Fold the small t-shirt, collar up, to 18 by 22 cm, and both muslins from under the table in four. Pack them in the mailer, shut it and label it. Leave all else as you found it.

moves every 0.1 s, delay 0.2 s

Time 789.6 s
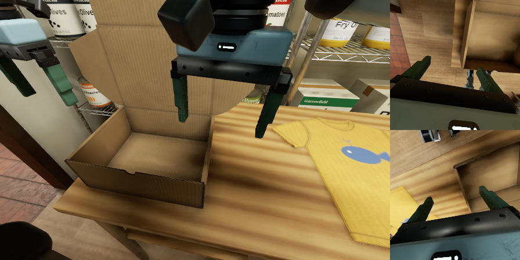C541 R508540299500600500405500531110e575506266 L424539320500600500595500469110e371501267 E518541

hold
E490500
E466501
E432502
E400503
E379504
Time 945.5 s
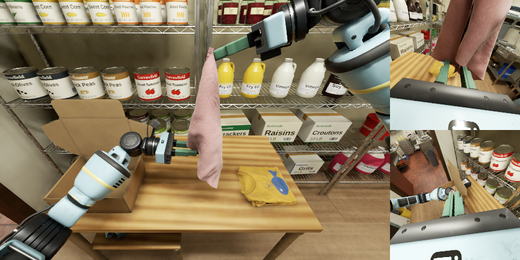C536 R510518346414542529532500595002e603548299 L499592349599510501501500400026e408604283 E500536

hold
hold
L500500500500500500494
L500500500500500500494
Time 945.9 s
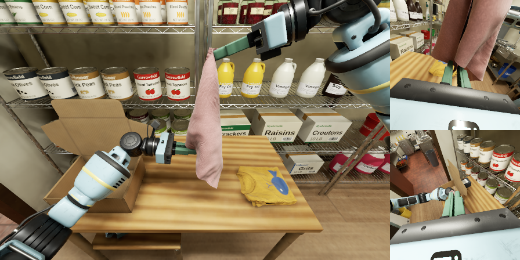C536 R510518346414542529532500595002e603548299 L499593349599510501501500400012e408604283 E500536

L500500500500500500495
hold
hold
hold
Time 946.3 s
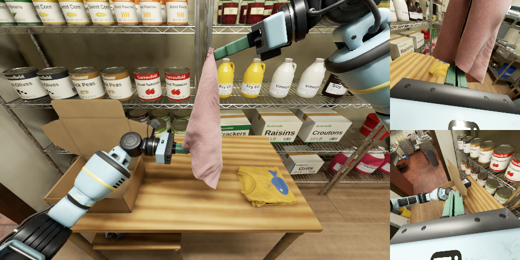C536 R510518346414542529532500595002e603548299 L499593349599510501501500400002e408604283 E500536

hold
hold
hold
hold
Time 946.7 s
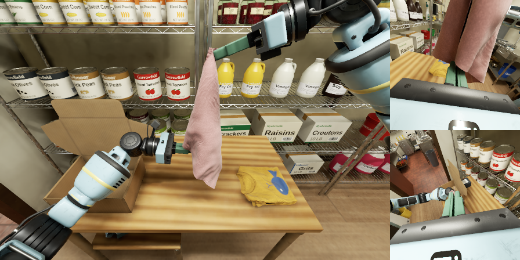C536 R510518346414542529532500595002e603548299 L499592349599510501501500400002e408604283 E500536

hold
hold
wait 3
R500501500502498498500 L498500500500500501500
R500501500505496497500 L496500500501500502500
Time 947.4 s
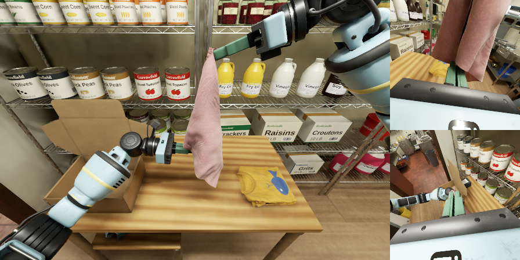C536 R510518346414542529532500595002e603548299 L499593349599510501501500400002e408604283 E500536

R500502500508493495500 L493500500501500504500
R501503500509492493500 L491500499501500505500
R501503500510491492500 L490499499501500505500
R500504500511490492500 L490499500501500505500
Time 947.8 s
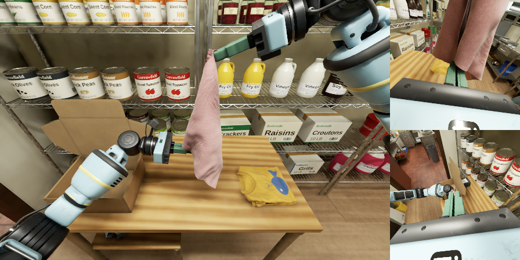C536 R510519346415545526523488597002e602547299 L496593349599515501501501400002e406603283 E500536

R501505501510491492500 L490498501501500505500
R502505502510491492500 L491498500500499505500
R502504501511491492500 L491498500500499505500
R501504501511490492500 L491498500501500505500e490489502
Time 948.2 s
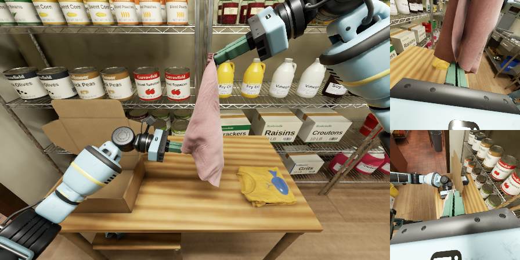C536 R511520347417552522507471596002e599546300 L492592349597522502501502400002e402600284 E500536

R502505501511491492500 L491497501501500505500
R502505502510491492500 L491497501501500505500
R502506502510491492500 L492497501501500505500
R502505502511491492500 L492496501501500505500
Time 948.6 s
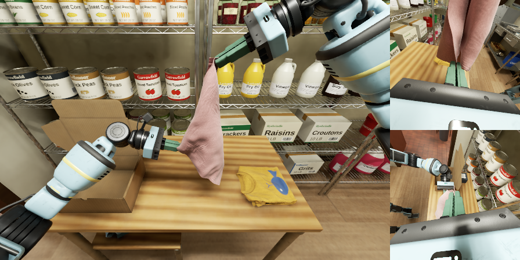C536 R512523347421558519490457589002e597544301 L488591350595530502502503400002e398596285 E500536

R502506502511491492500 L492496501501500505500
R503506502510490492500 L491497501501499505500
R503506502510490492500 L491497501501499505500
R503505502511491492500 L492496501501500506500
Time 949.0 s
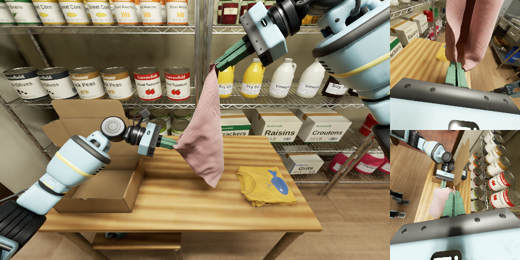C536 R513525348425564518472446579002e596543302 L485589350593537504502505400002e395592285 E500536

R503506502510491492500 L492496501501500507500
R504506502509491491500 L492496502502499507500
R505507503509491490500 L491495502503499508500
R505507503510491490500 L491495502504499509500
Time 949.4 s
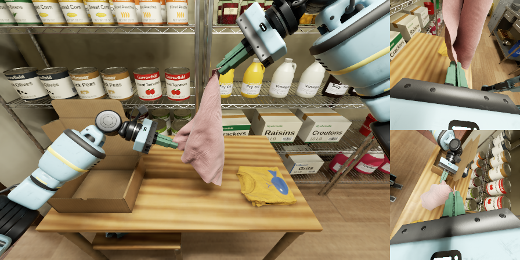C536 R514528349431570518455439565002e594541302 L481588350589545505502507400002e393588287 E500536

R506507503509491490500 L491494503504499509500
R507507503509491490500 L491494503503499509500
R507507504509491491500 L490493503503498509500
R508508504509491490500 L491492503504498509500
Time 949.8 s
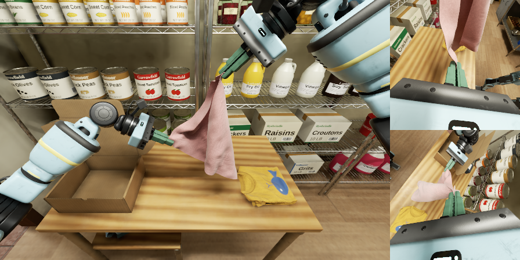C536 R517531351440577519438439549002e594539303 L477585351582556509502512401002e391583288 E500536

R509509504509492490500 L491492503504499510500
R509508504509492490500 L491491504503499510500
R509509504509491490500 L492491504503499509500
R508509504509491490500 L493491504504499509500
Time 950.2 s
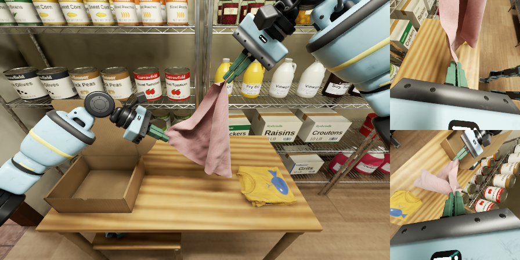C536 R520534352449583523424444532002e594538302 L473582353573567514502518402002e390576290 E500536

R509509505509491490500 L493491503504499509500
R509509504509491490500 L494491503503499509500
R509510504509491490500 L496491503503499509500
R508510504509491491500 L497490503504498509500
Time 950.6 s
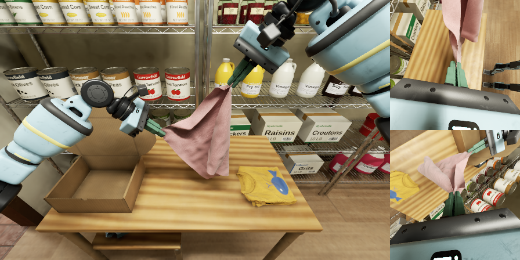C536 R524538354458586528413453514002e595538302 L470578354564575518501523403002e390571292 E500536

R508510504508490491500 L498491503504498509500
R508511504507489490500 L498491503504497509500
R508512504506488490500 L499490504504497508500
R508512504506488491500 L499489503504497508500
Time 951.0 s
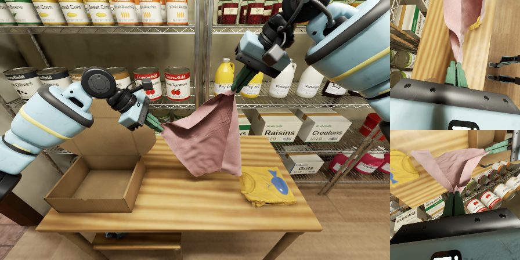C536 R527543356465588532406465495002e597539301 L469574356552582524501528404002e391565295 E500536

R508513504506488491500 L498490503503497508500
R508513503506488491500 L498490503503497509500
R508514503506489491500 L498489504504497509500
R508515503506489490500 L499489504504497509500
